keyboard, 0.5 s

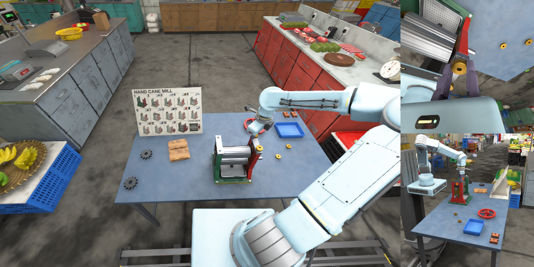R 265 532 461, 1 100 0, 74 0 67, 27. Base. Head 0 49. Camera 780, 0 76 65, 100 0 0

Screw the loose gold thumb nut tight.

> d2 s14 i1 e61 x9
